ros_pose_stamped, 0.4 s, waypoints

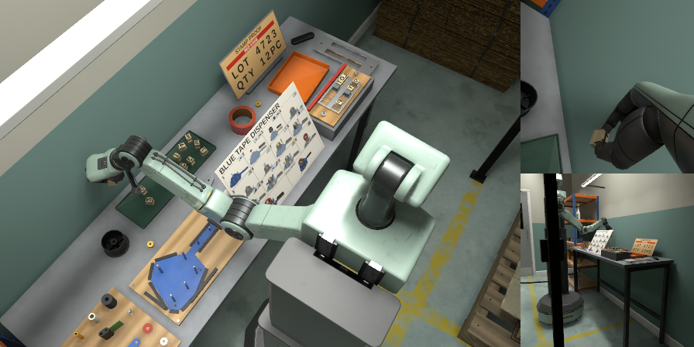R -51 768 1038, 21 24 -95, -63 77 5, 6, tips 20 37 148, 21 73 150, 8 53 77, -13 50 70. Base. Camera -364 -37 2296, 40 29 -87, 55 -83 -2
pose: {position: {x: -0.0507, y: 0.7680, z: 1.0381}, orientation: {x: -0.328, y: 0.931, z: 0.078, w: 0.140}}
gripper: {position: 0.0063}
thumb: {thumb_x: 0.0196, thumb_y: 0.0374, thumb_z: 0.1485}
index: {index_x: 0.0215, index_y: 0.0730, index_z: 0.1501}
middle: {middle_x: 0.0084, middle_y: 0.0525, middle_z: 0.0768}
ring: {ring_x: -0.0133, ring_y: 0.0499, ring_z: 0.0695}
base: {forward: 0.0000, left: 0.0000, turn_left: 0.000}

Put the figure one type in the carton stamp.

pose: {position: {x: 0.0099, y: 0.7635, z: 1.1408}, orientation: {x: -0.301, y: 0.940, z: 0.072, w: 0.140}}
gripper: {position: 0.0000}
thumb: {thumb_x: 0.0205, thumb_y: 0.0500, thumb_z: 0.1447}
index: {index_x: 0.0233, index_y: 0.0602, index_z: 0.1461}
middle: {middle_x: 0.0084, middle_y: 0.0535, middle_z: 0.0757}
ring: {ring_x: -0.0143, ring_y: 0.0512, ring_z: 0.0670}
base: {forward: -0.0001, left: 0.0000, turn_left: 0.000}
